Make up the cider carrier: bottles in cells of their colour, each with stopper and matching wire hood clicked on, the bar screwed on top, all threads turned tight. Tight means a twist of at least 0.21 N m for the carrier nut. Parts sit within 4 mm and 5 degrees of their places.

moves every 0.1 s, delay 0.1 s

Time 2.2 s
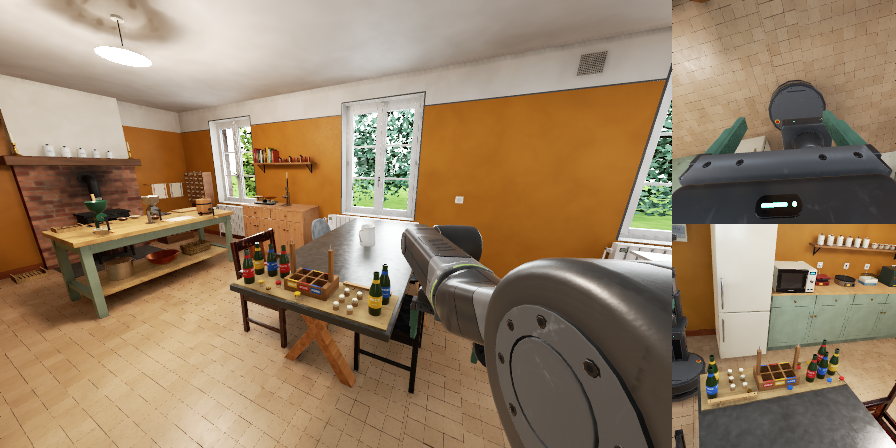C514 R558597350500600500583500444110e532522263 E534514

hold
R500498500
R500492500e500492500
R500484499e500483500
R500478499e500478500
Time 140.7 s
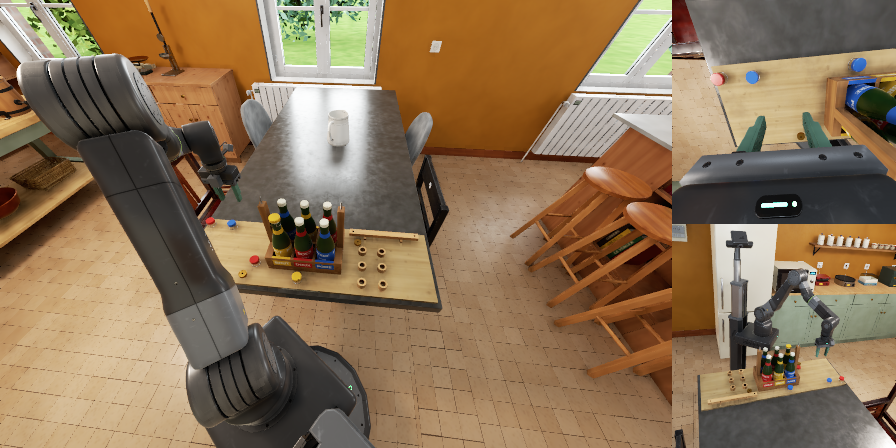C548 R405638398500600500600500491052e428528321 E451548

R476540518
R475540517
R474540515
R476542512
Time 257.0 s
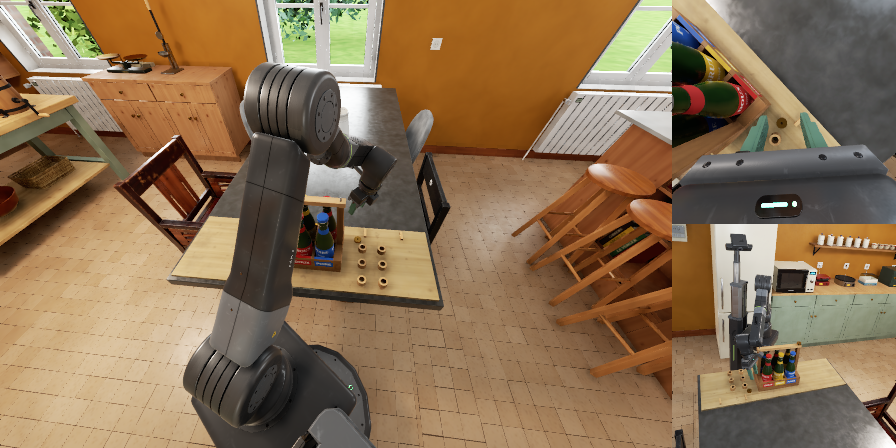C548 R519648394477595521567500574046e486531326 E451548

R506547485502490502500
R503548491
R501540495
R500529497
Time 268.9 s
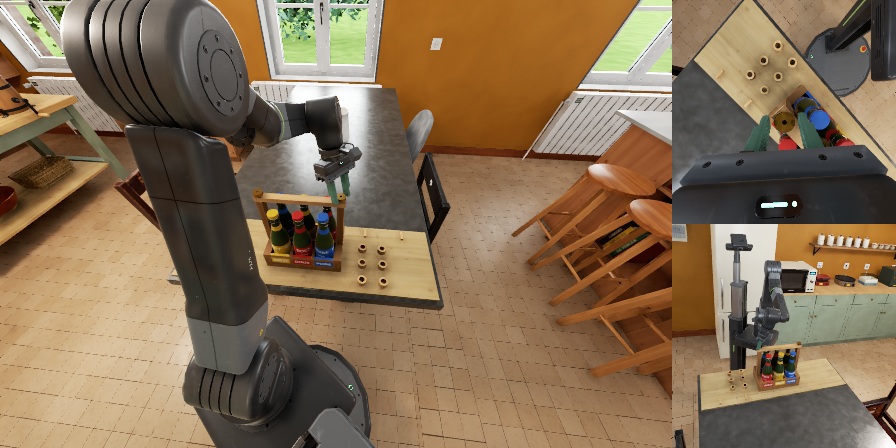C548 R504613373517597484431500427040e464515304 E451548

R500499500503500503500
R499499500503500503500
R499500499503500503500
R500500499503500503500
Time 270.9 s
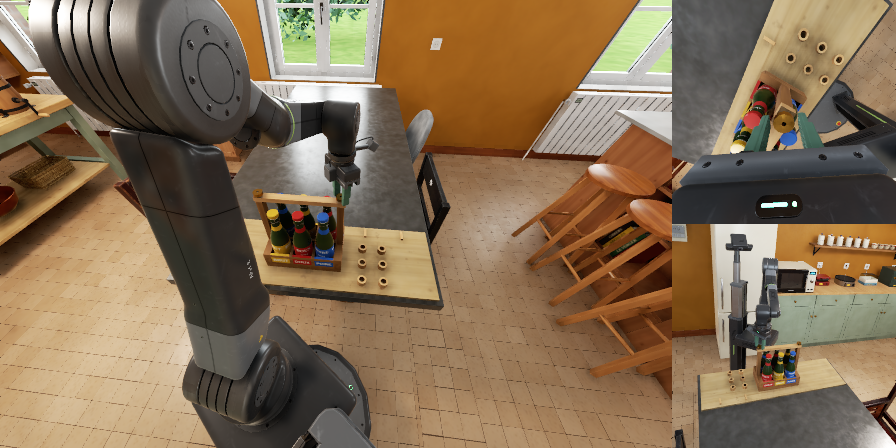C548 R504613373500600500558500419040e466513298 E451548

R499500499500445500500
R500499499500445499500
R500499500500446499500
R499499500500446500500
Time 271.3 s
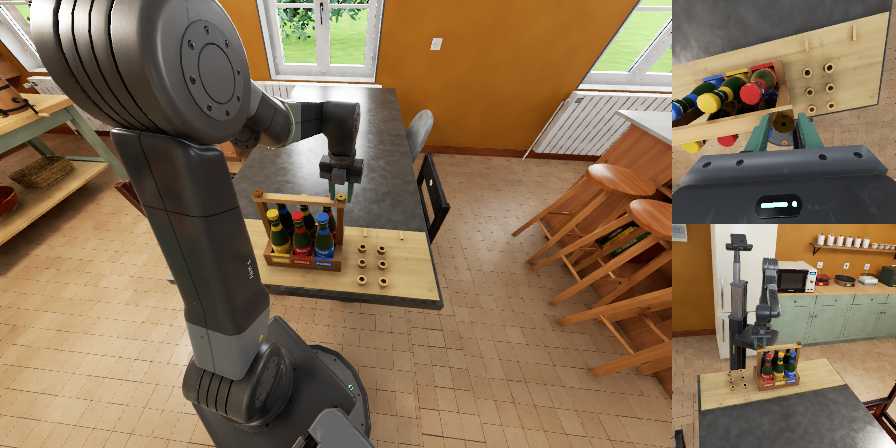C548 R504613372500600500600500499040e466513298 E451548

R499500499500445500500
R499500499500445500500
R499499499500446500500
R500499499500446500500
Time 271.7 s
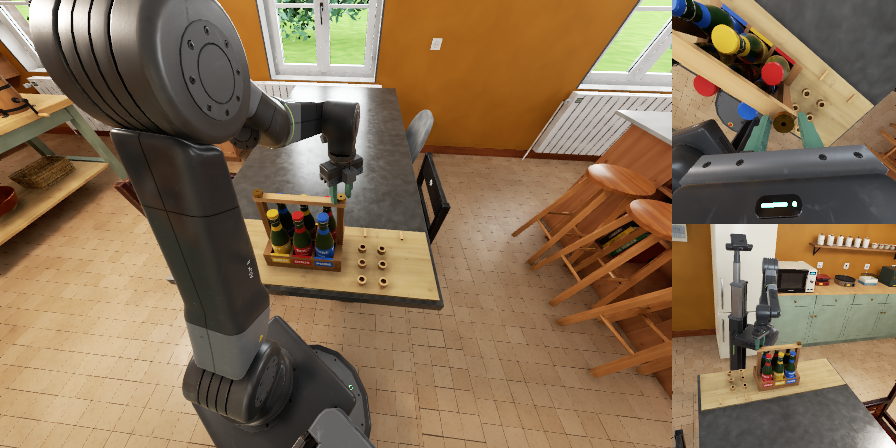C548 R504613373500600500575500566040e466513298 E451548

R500499499500445500500
R499500499500445500500
R499500499500446500500
R499500499500446500500
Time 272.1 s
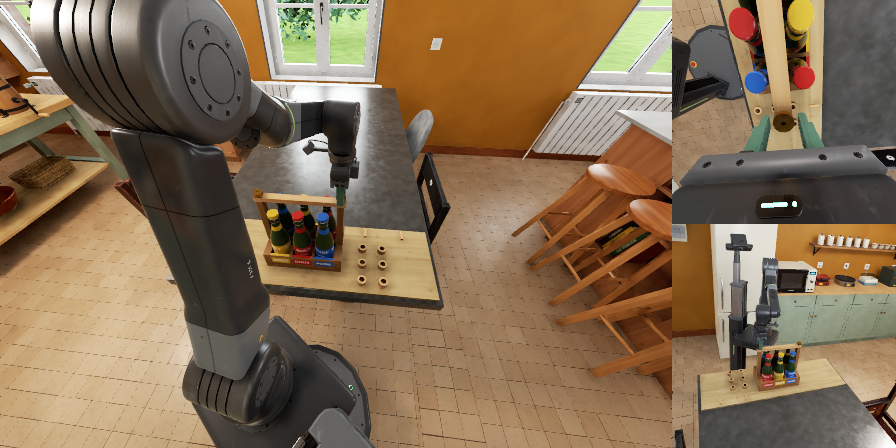C548 R504613373500600500502500600040e466513298 E451548

R500499499500445500500
R499499499501445500500
R499499499501449500500
R499499499500469500500
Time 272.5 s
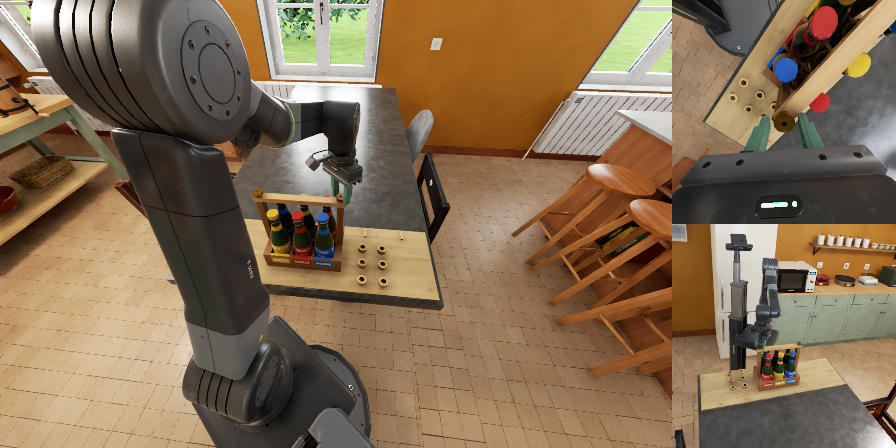C548 R504613372500600500427500569040e466513298 E451548

R500500500500489500500
hold
R499499499500500500477
R499499499
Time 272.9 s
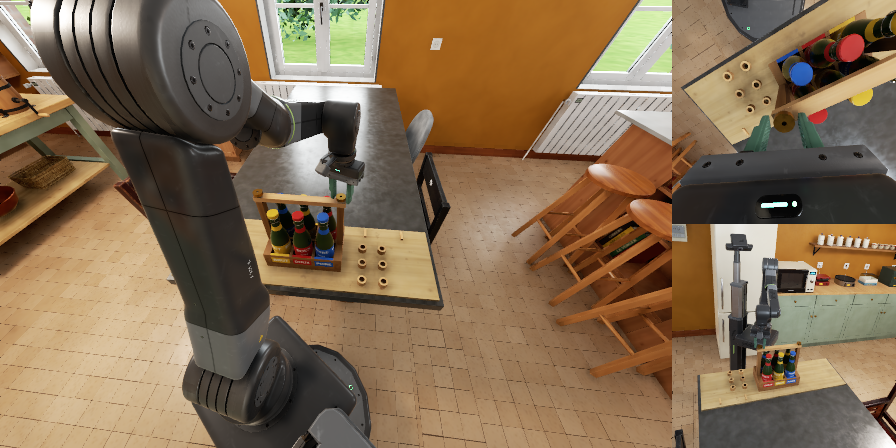C548 R504613373500600500411500546040e466513298 E451548

hold
hold
hold
hold
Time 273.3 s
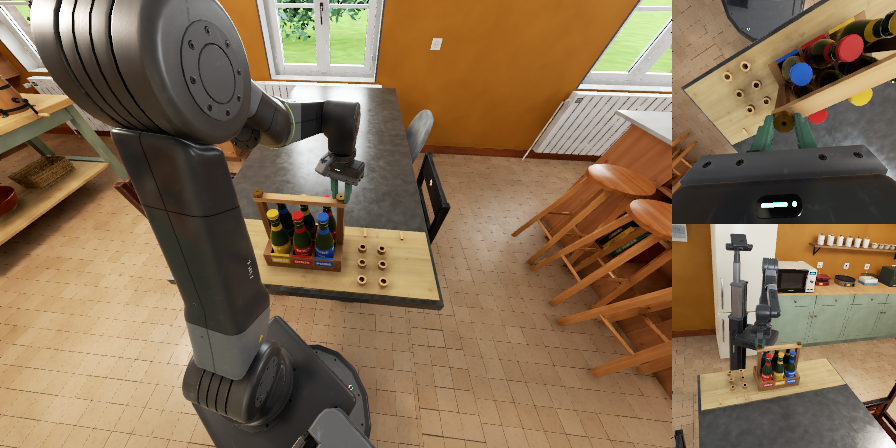C548 R504613373500600500411500546028e466513298 E451548

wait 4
R500500498
hold
hold
R500500498500524500500
R500500498500547500500
R500500498500555500500
R500500498500555500500
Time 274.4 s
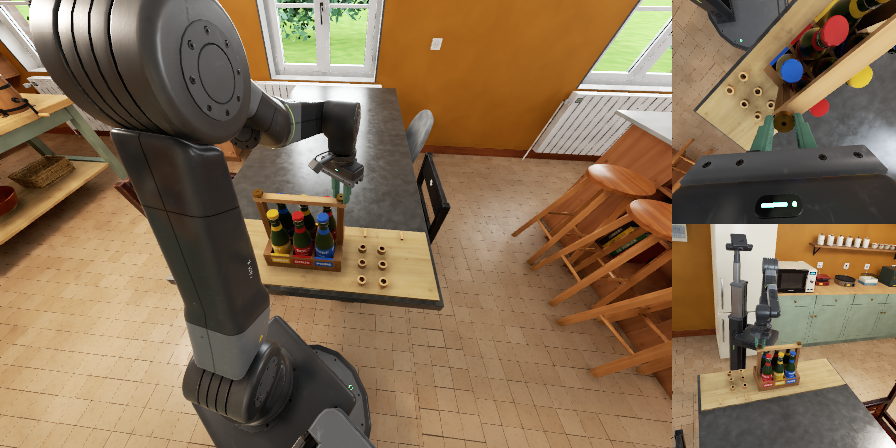C548 R504613372500600500432500573028e466513298 E451548

R499500498500555500500
R499500498500556500500
R499500499500556500500
R500500499500556500500
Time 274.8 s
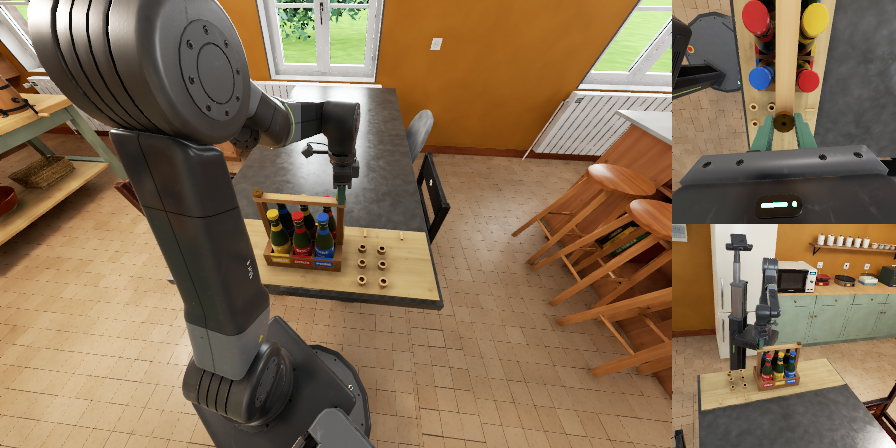C548 R504613372500600500508500600028e466513298 E451548

R500500499500555500500
R500500499500555500500
R500500499500555500500
R500500499500555500500
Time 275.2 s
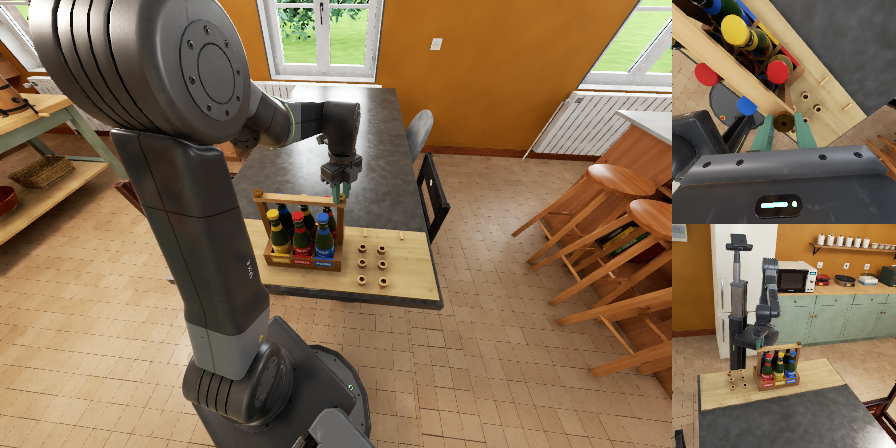C548 R504613372500600500586500551028e466513298 E451548

R500500499500555500500
R500500499500555500500
R500500499500555500500
R500500499500555500500
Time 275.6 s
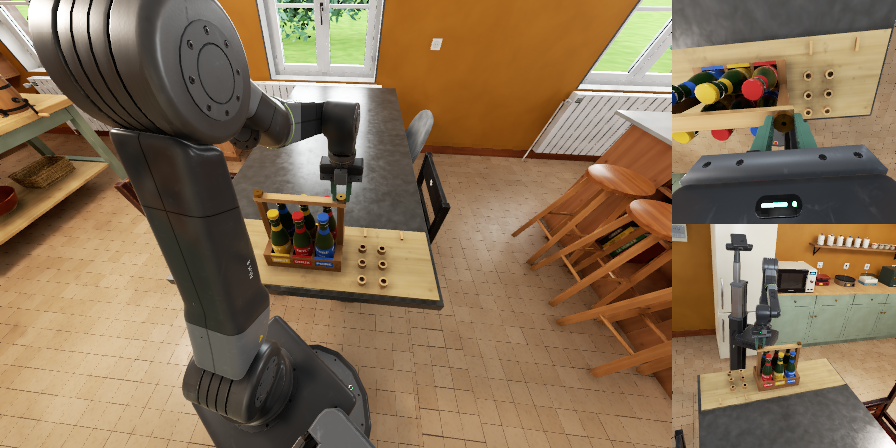C548 R504613372500600500596500471028e466513298 E451548

R500500499500555500500
R500500499500555500500
R500500499500555500500
R500500499500555500500
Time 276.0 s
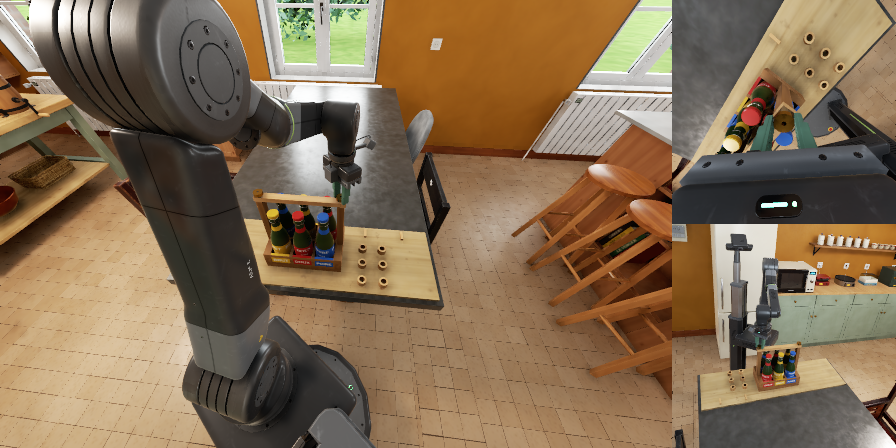C548 R504613372500600500542500409028e466513298 E451548

R500499499500555500500
R501499499500555500500
R501499498500555500500
R501499498500556500500
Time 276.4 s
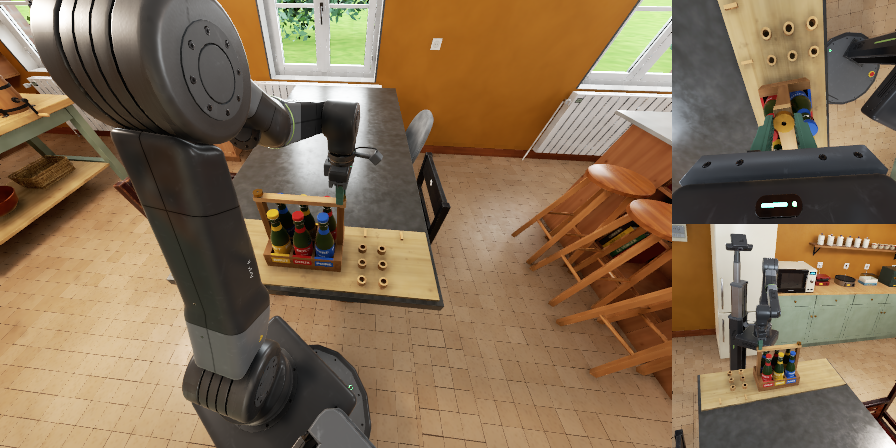C548 R504613373500600500461500408028e467513298 E451548

R500499498500556500500
R500499498500555499500
R500499498500555500500
R500499498500551500500
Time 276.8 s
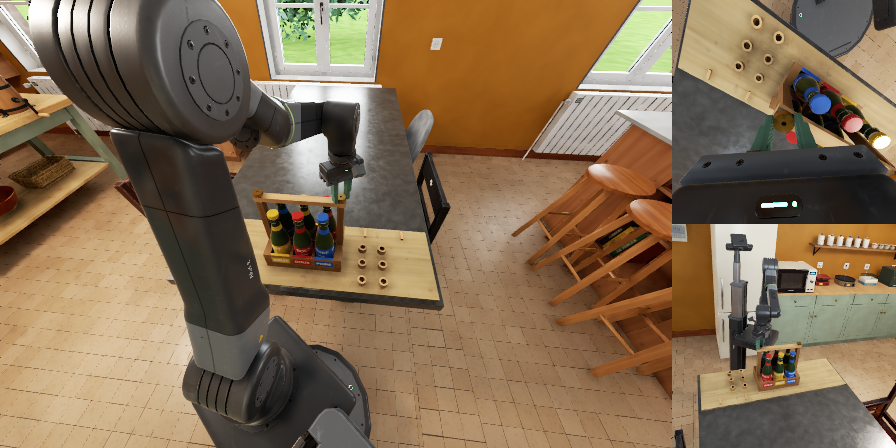C548 R504613372500600500405500468028e466513298 E451548

R500499498500532500500
hold
hold
hold
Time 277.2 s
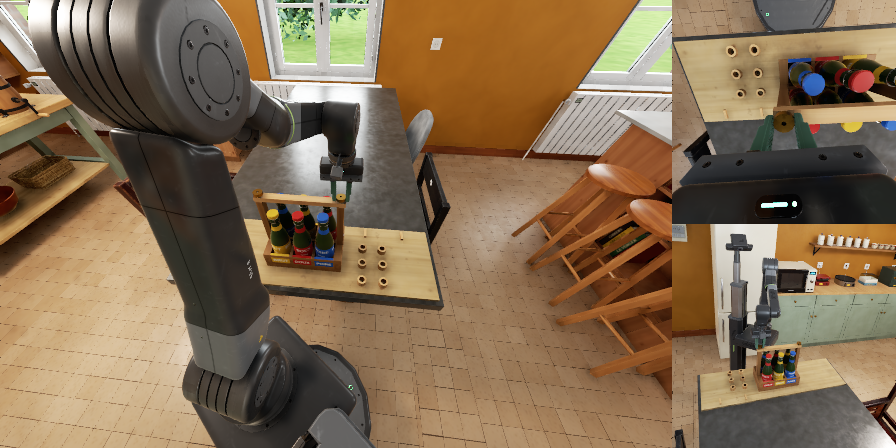C548 R504613372500600500400500506028e466513298 E451548

R500499498500500500512
hold
hold
hold
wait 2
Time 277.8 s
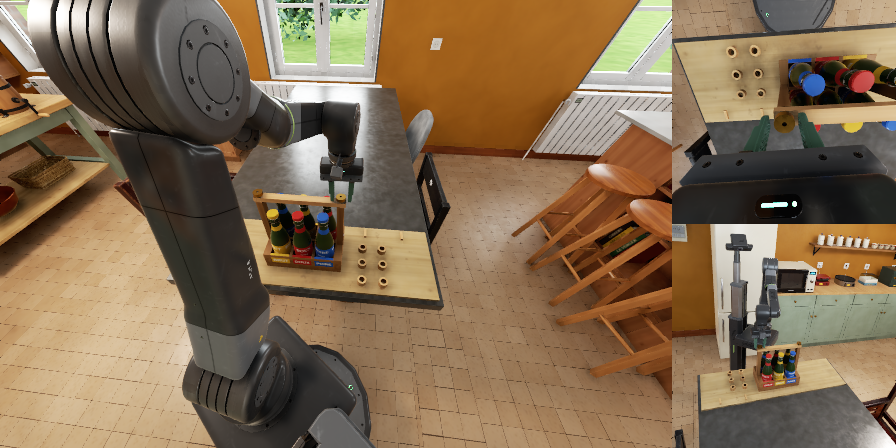C548 R504613372500600500400500506040e466513298 E451548

R499500500500487500500
R499500500500465500500
R499499499500450500500
R499499499500445499500
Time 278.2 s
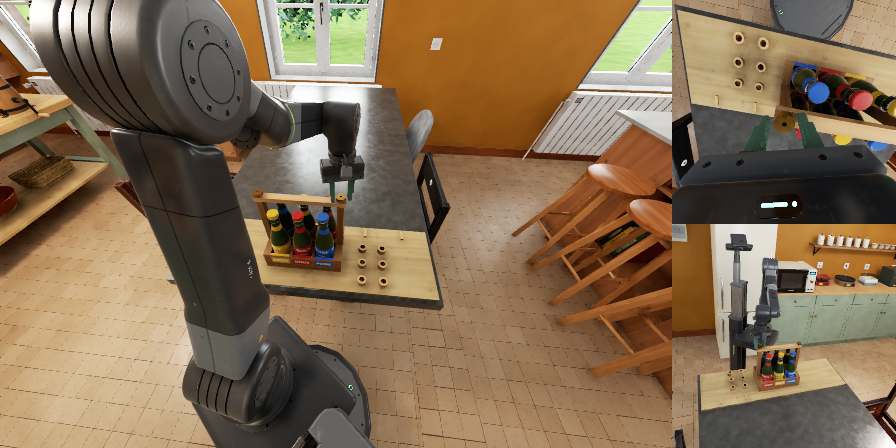C548 R504613372500600500404500472040e466513298 E451548

R500499499500445499500
R500500499500445500500
R500500499500445500500
R499499499500445500500
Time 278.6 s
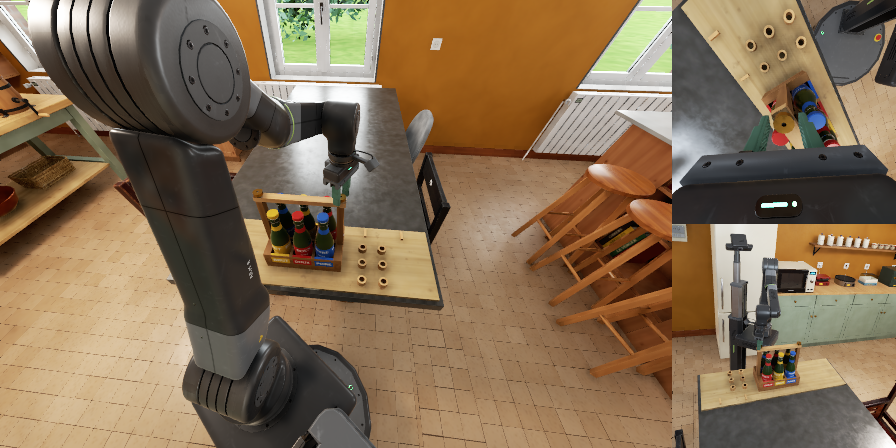C548 R504613372500600500466500406040e466513298 E451548

R499499499500445500500
R499499499500445500500
R499500499500445500500
R499500500500445500500
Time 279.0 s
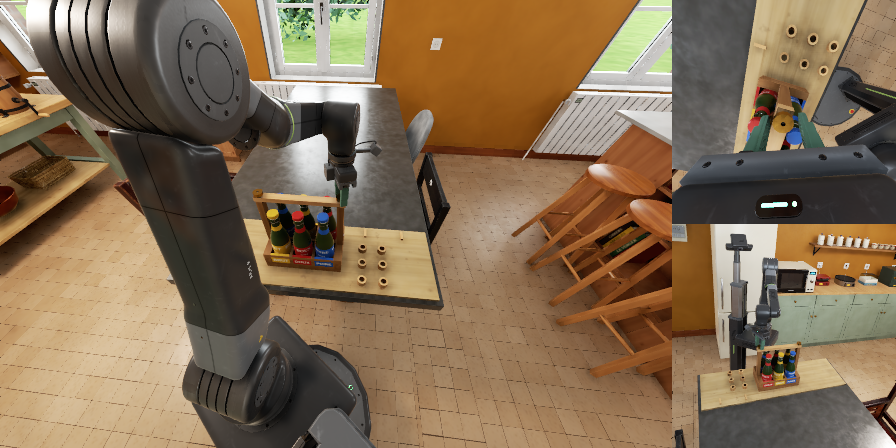C548 R504613372500600500538500408040e466513298 E451548

R500499500500445500500
R500499499500445500500
R499500499500445500500
R499500499500445499500
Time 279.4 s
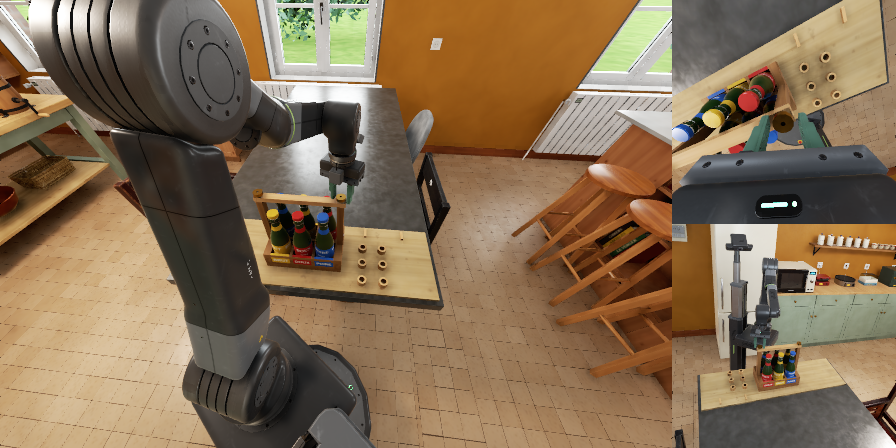C548 R504613372500600500594500467040e466513298 E451548

R499499499500445499500
R499499499500445500500
R500499499500445500500
R500500499500446500500
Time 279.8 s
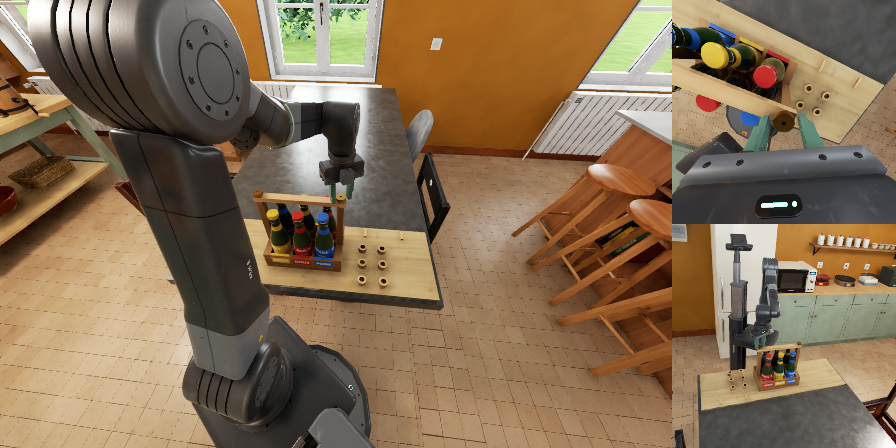C548 R504613372500600500582500557040e466513298 E451548

R499500499500445500500
R499499500500445500500
R499499500500445500500
R499500499500445500500
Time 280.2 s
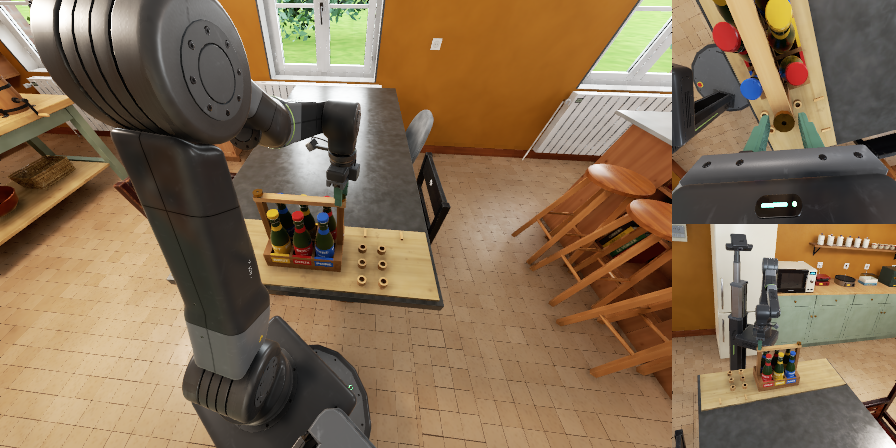C548 R504613372500600500513500599040e466513299 E451548

R499500499500445500500
R499499499501445500500
R500499499501445500500
R500499499500445499500
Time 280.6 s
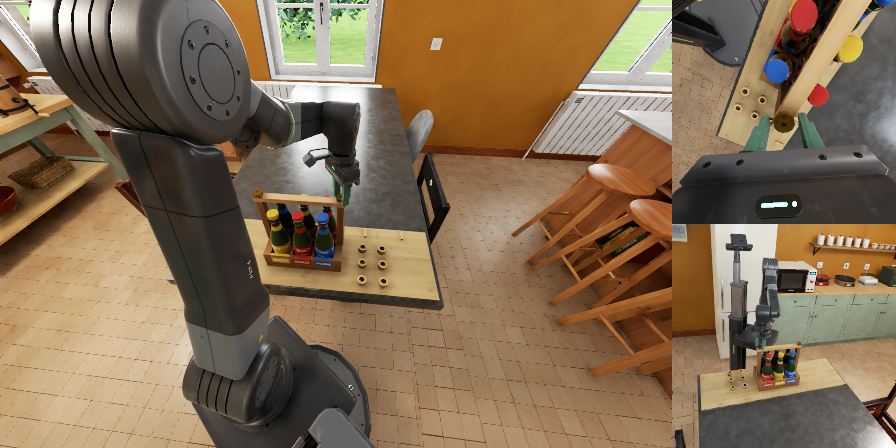C548 R504613372500600500435500576040e466513298 E451548

R499500499500458499500
R499500499500480500500
hold
hold
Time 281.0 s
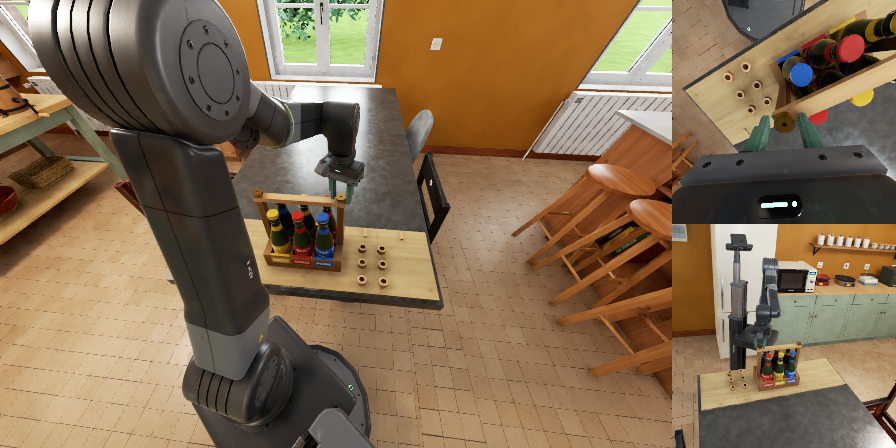C548 R504613372500600500411500546040e466513298 E451548

R499499499500500500477
hold
hold
hold
hold
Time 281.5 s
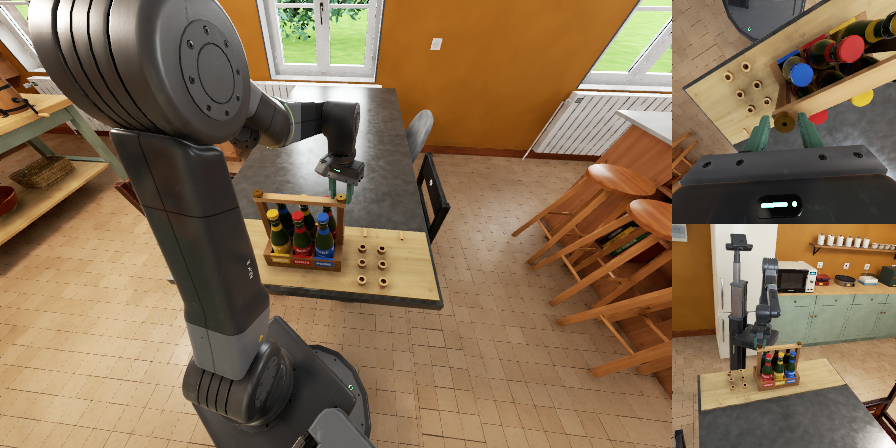C548 R504613372500600500411500546028e466513298 E451548

hold
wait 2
R500500499500524500500
R500500499500547500500
R500500499500554500500
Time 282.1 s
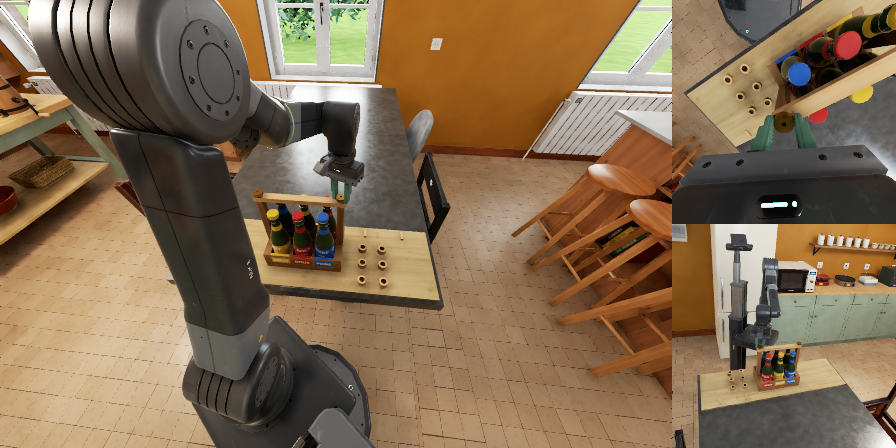C548 R504613372500600500419500558028e466513298 E451548

R500500499500555500500
R500500499500555500500
R500500499500555500500
R500500499500555500500
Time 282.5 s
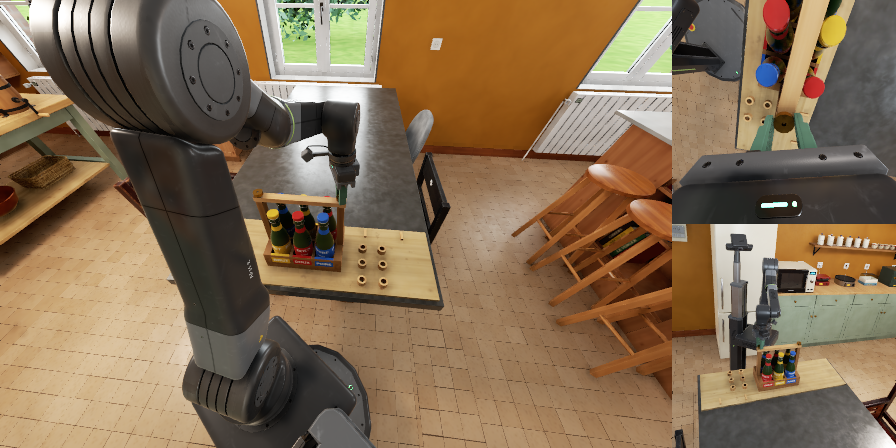C548 R504613372500600500498500600028e466513298 E451548

R501499499500556500500
R501499498500556500500
R500499498500555499500
R500499498500555499500
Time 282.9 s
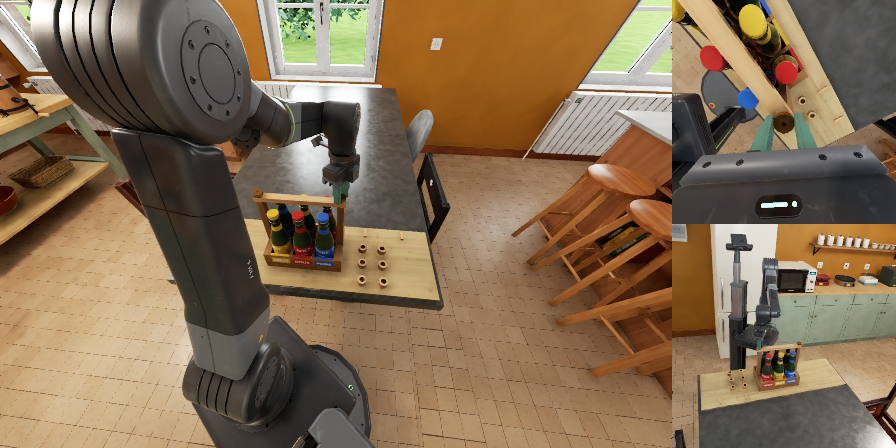C548 R504613372500600500566500575028e467513298 E451548

R500499498500555500500
R500499498500555500500
R500499498500556500500
R500499498500556500500
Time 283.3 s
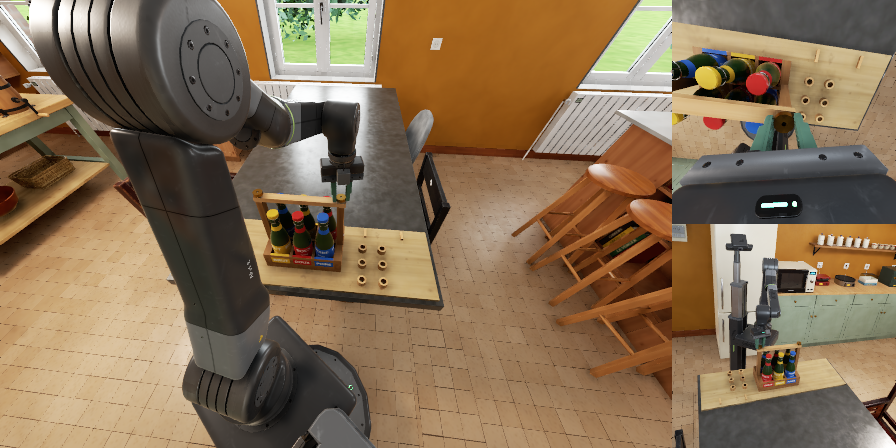C548 R504613372500600500600500502028e466513298 E451548

R500499498500555500500
R500499498500555500500
R500499498500555500500
R500499498500555500500
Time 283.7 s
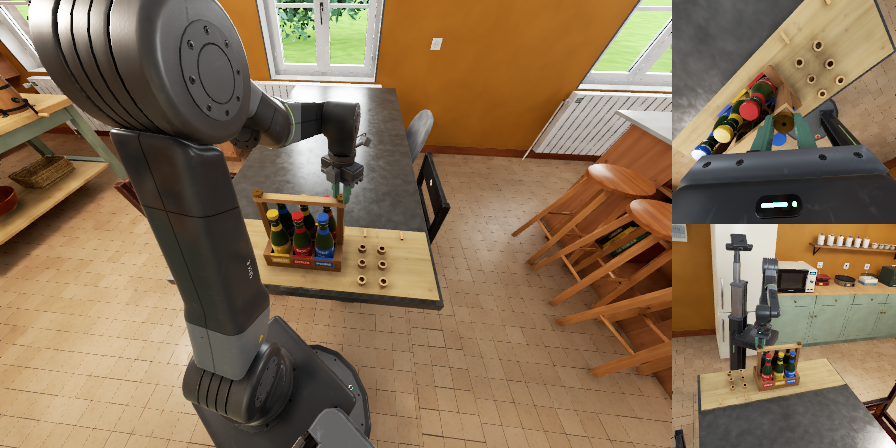C548 R504613372500600500560500420028e466513298 E451548

R499499498500555500500
R499499498500555500500
R499499499500556500500
R499499499500556500500
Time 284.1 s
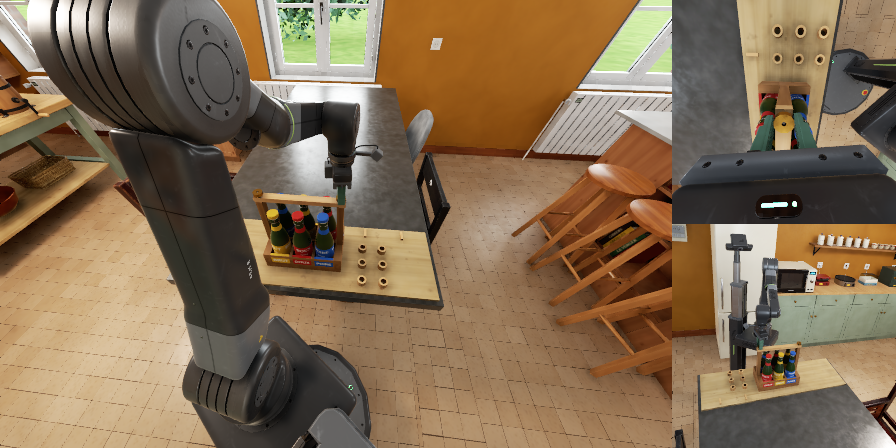C548 R504613372500600500481500402028e466513298 E451548

R499499499500555500500
R500499499500555500500
R500499499500555500500
R500499499500555500500
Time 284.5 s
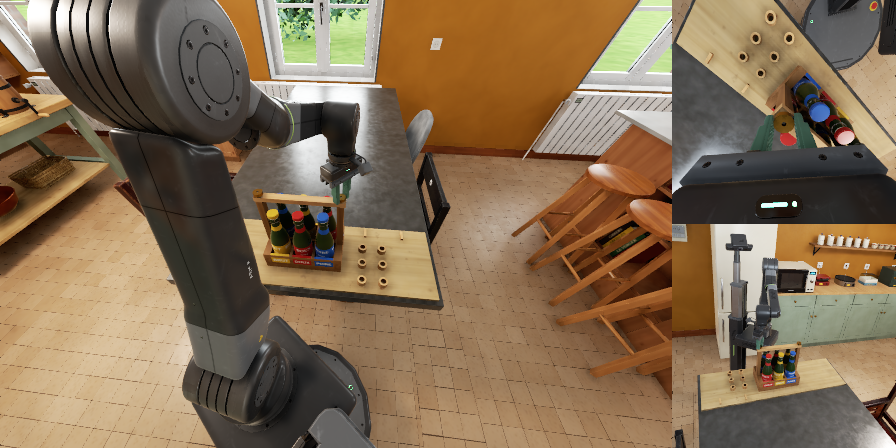C548 R504613372500600500414500449028e466513298 E451548

R500499499500551500500
R500499499500532500500
hold
hold
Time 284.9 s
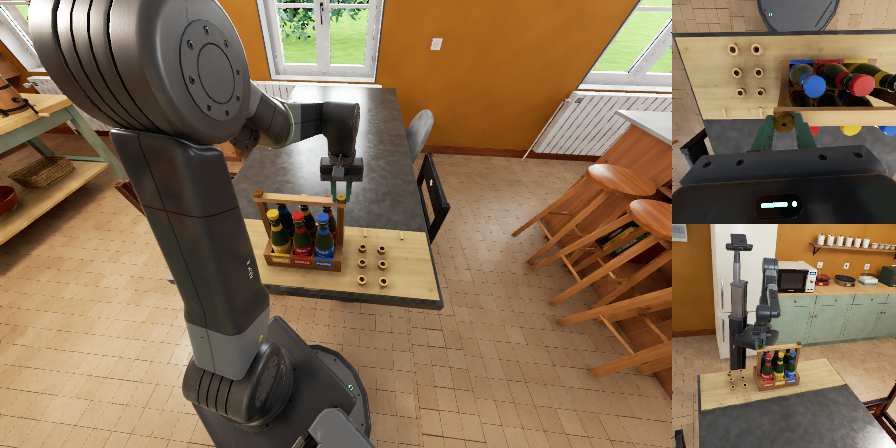C548 R504613372500600500400500506028e466513298 E451548

hold
R500499499500500500512
hold
hold
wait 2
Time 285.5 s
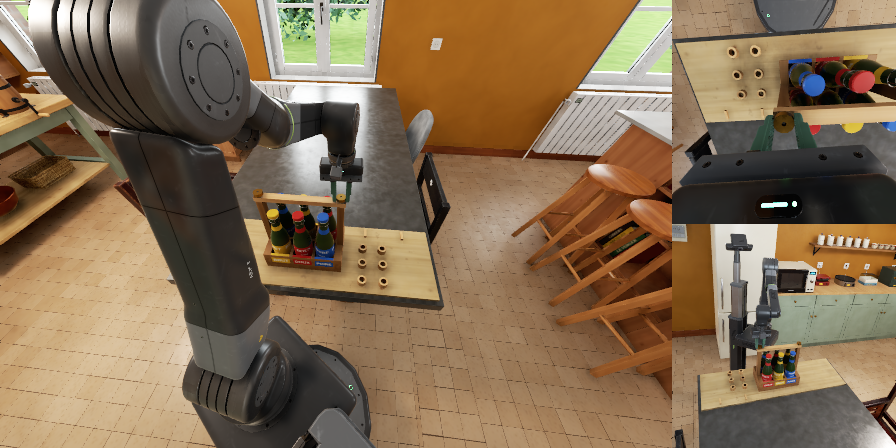C548 R504613372501600500400501506034e466513298 E451548

hold
R499499499500488500500
R499499499500467500500
R499499499500453500500
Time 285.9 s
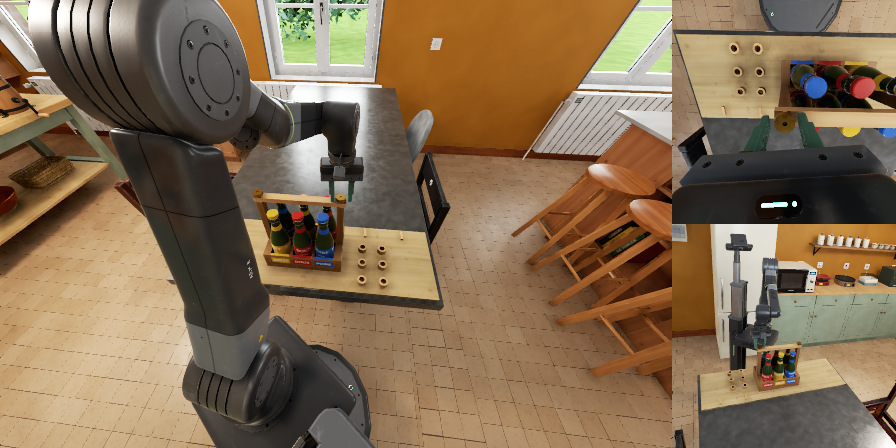C548 R504613372500600500400500492040e466513298 E451548

R499500499500449500500
R499500500500449500500
R499499500500449500500
R500499499500449500500
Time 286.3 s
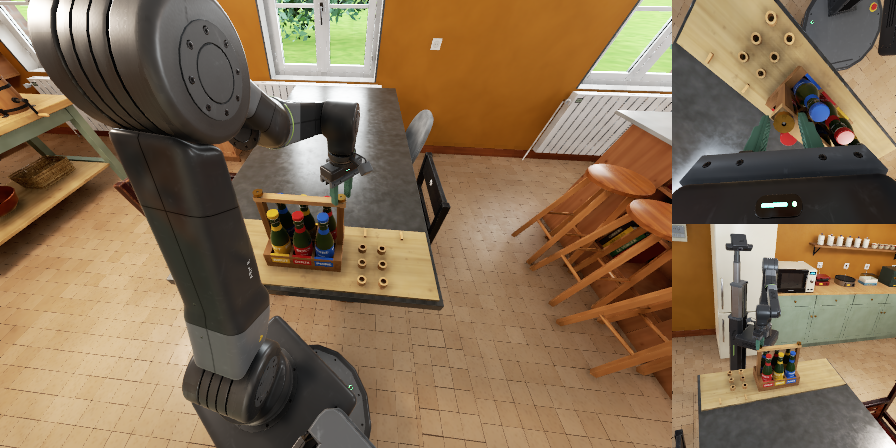C548 R504613372500600500434500425040e466513298 E451548

R500500499500449500500
R499500499500449500500
R499499499500448500500
R499499499500448500500
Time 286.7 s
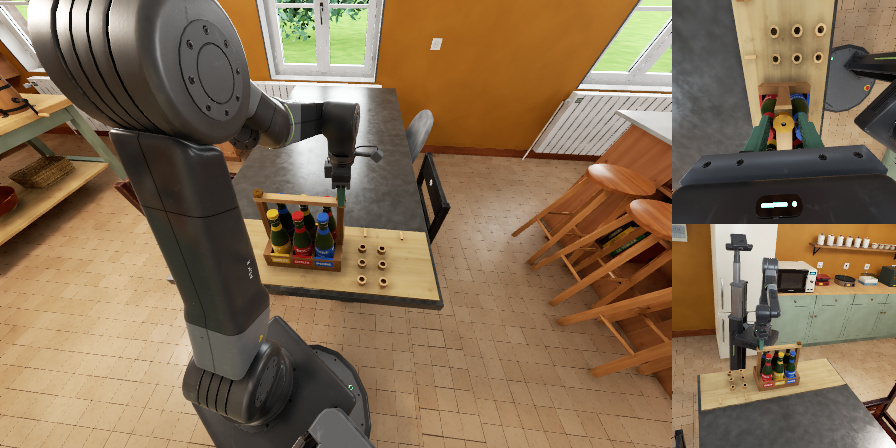C548 R504613372500600500516500401040e466513298 E451548

R499499499500449500500
R499500499500449500500
R500500499500449500500
R500499499500449500500
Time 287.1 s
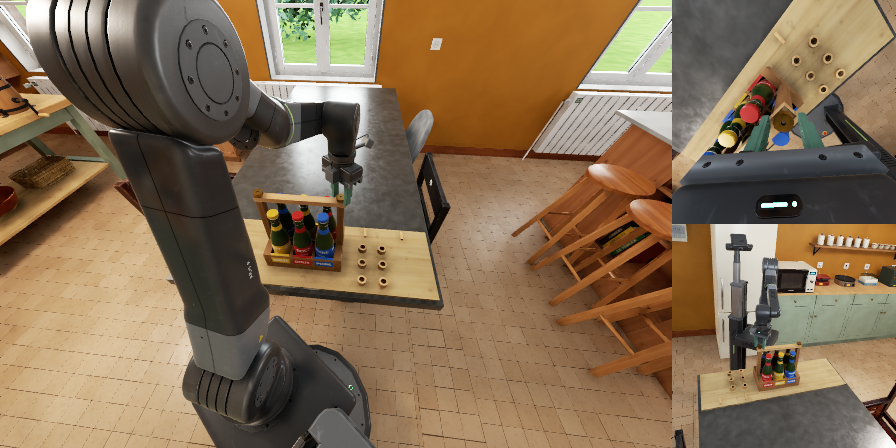C548 R504613372500600500581500441040e466513298 E451548

R499499500500449500500
R499499500500449499500
R499500499500448499500
R499500499500448500500
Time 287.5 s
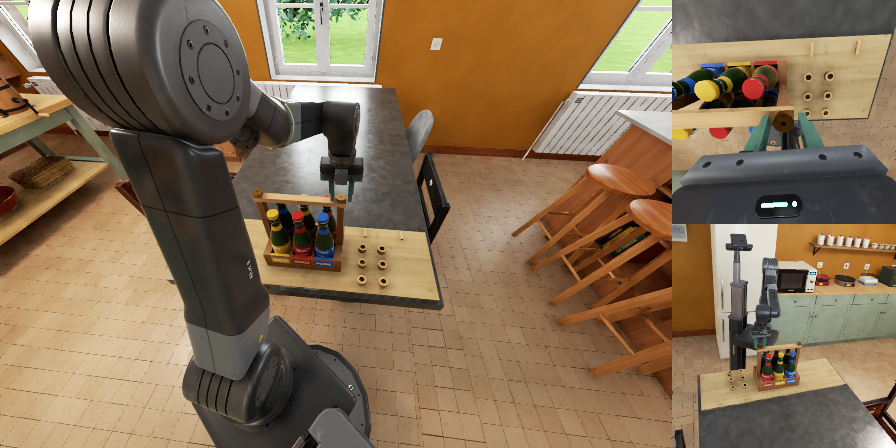C548 R504613372500600500599500515040e466513298 E451548

R500499499500449500500
R500499499500449500500
R499499499500449500500
R499500499500449500500
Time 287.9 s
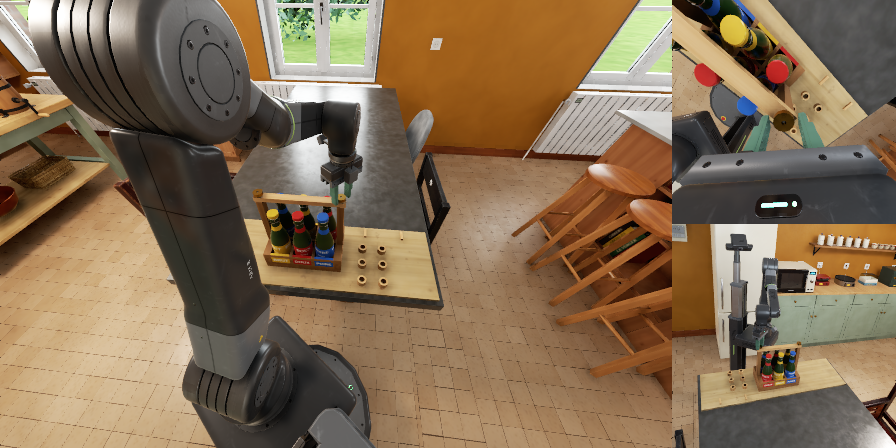C548 R504613372500600500567500574040e466513298 E451548

R499500499500449500500
R499500499500449500500
R499499499500448499500
R500499499500448499500
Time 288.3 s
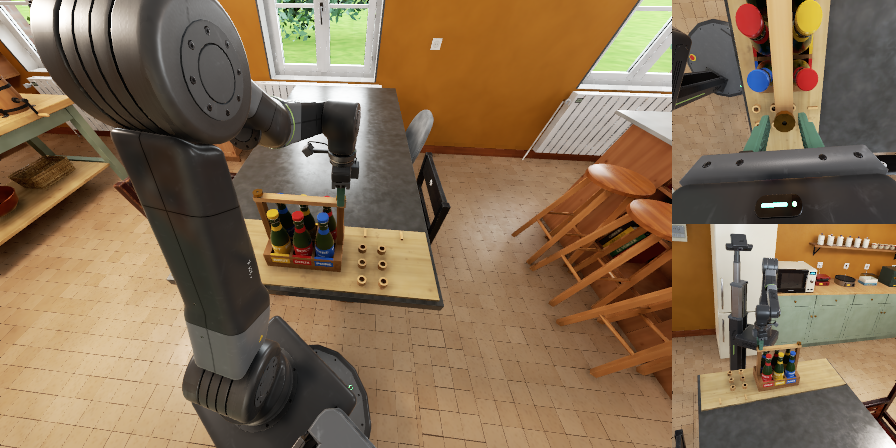C548 R504613372500600500495500600040e466513298 E451548

R500499500500449500500
R500500500500449501500
R499500499500449500500
R499499499501460500500
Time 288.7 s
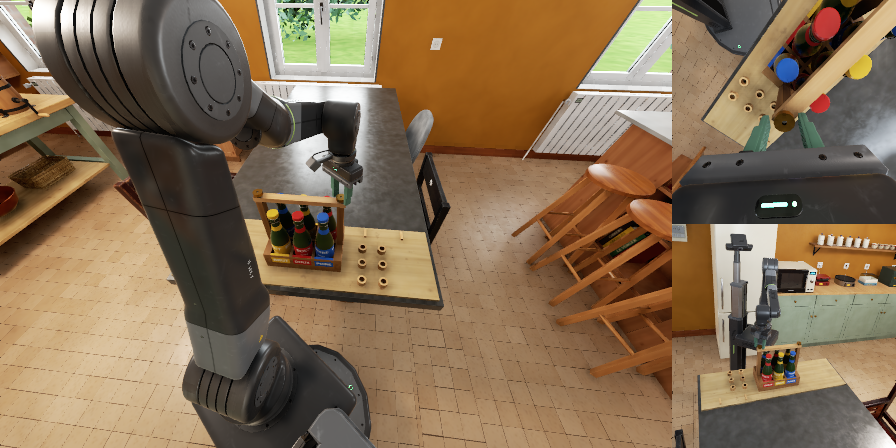C548 R504613372500600499426500567040e466513299 E451548

R499499499501481500500
hold
hold
R499499499500500500477
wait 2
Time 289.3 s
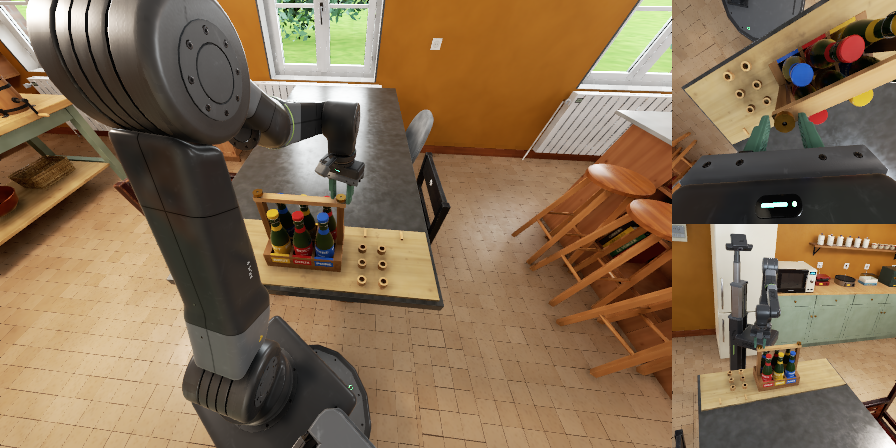C548 R504613372500600500411500545040e466513298 E451548

hold
hold
hold
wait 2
R500500499500524500500
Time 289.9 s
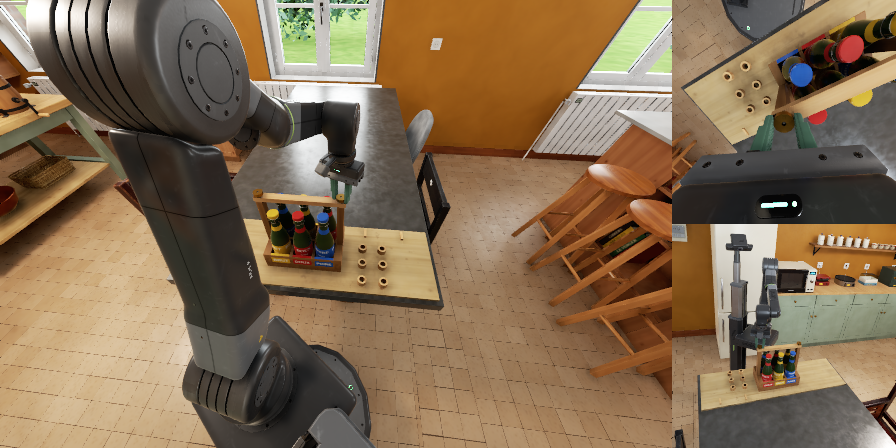C548 R504613372500600500411500545029e466513298 E451548

R500500499500547500500
R500500499500554500500
R500500499500555500500
R500500499500556500500
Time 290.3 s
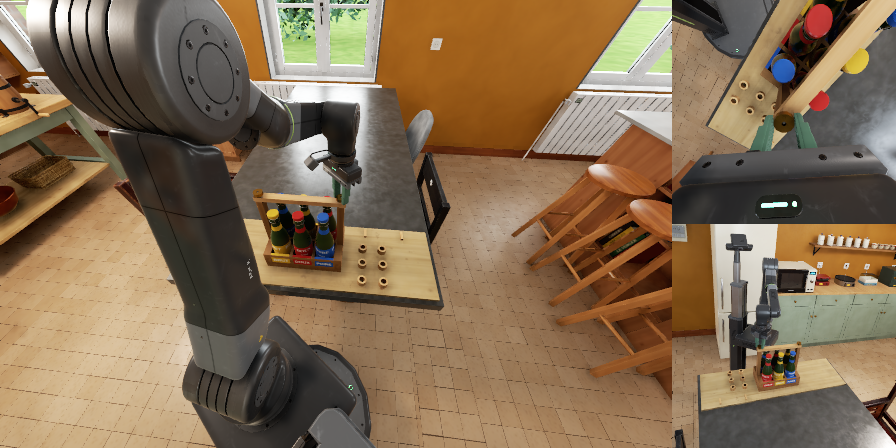C548 R504613372500600500457500590029e466513298 E451548

R500500499500556500500
R500500499500556500500
R500500499500555500500
R500499498500555500500
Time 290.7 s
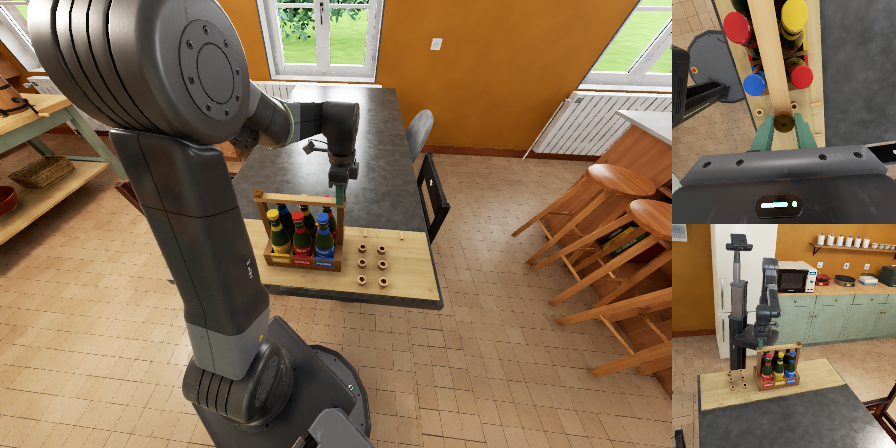C548 R504613372500600500539500592029e466513298 E451548

R500499498500556500500
R500499498500556500500
R500499498500555500500
R500499498500555500500
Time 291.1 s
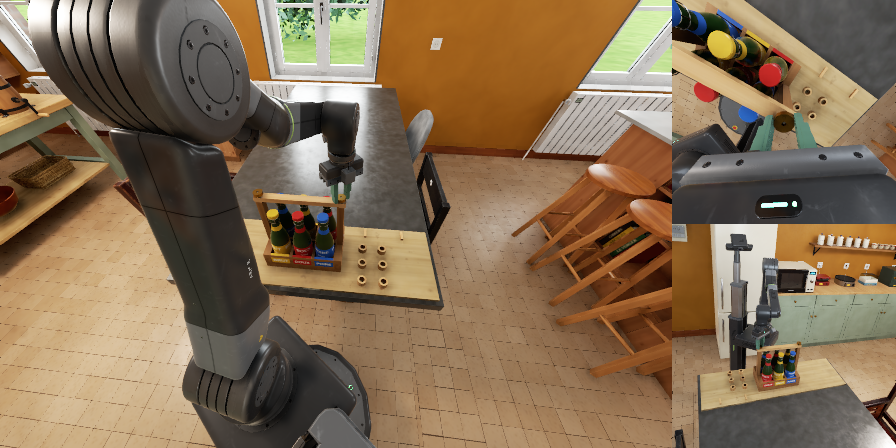C548 R504613372500600500591500542029e466513298 E451548

R500499498500555500500
R500499498500555500500
R500499498501556500500
R500499498500556500500
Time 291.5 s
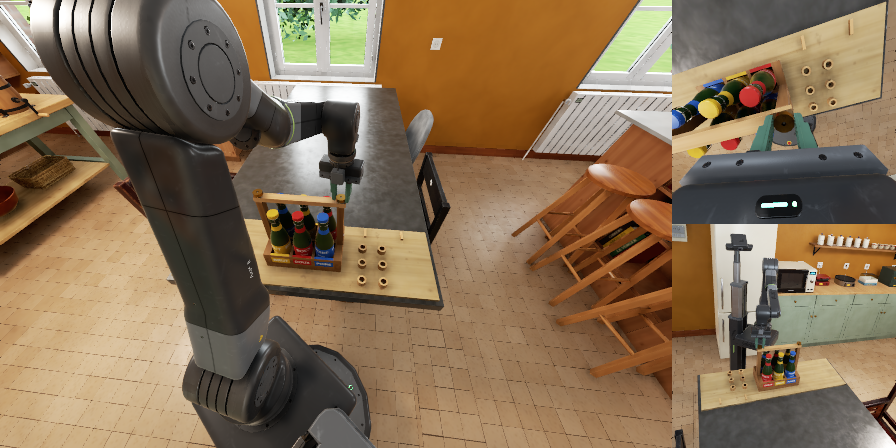C548 R504613372500600500592500462029e466513298 E451548

R500499498500555500500
R500499498500555500500
R499499498500555500500
R499499498500555500500
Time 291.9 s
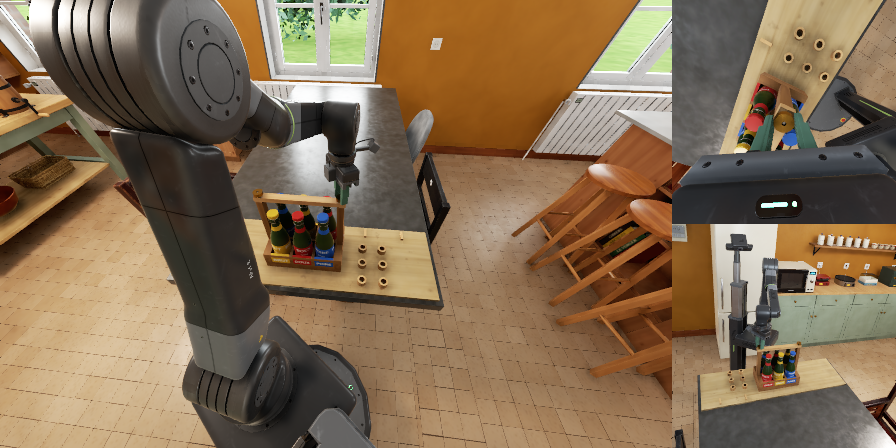C548 R504613372500600500533500406029e466513298 E451548

R499499499500555500500
R499499499500556500500
R499499499500555500500
R500499499500555500500
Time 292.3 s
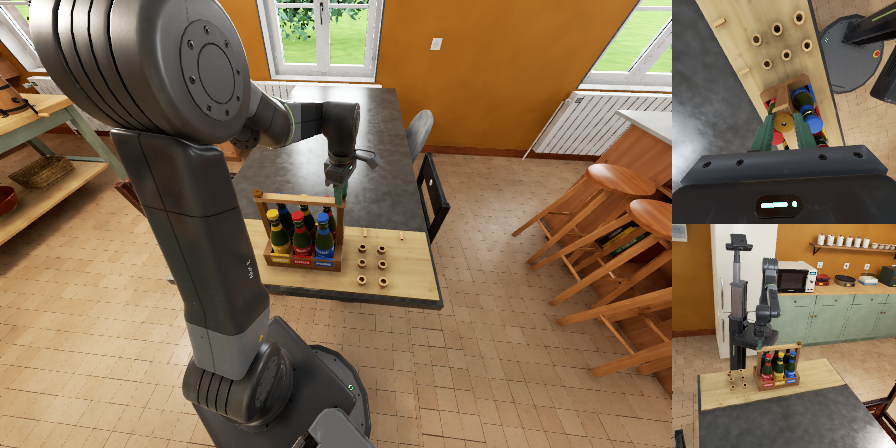C548 R504613372500600500443500418029e466513298 E451548

R500499499500555500500
R500499499500555500500
R500499499500551500500
R500499499500532500500
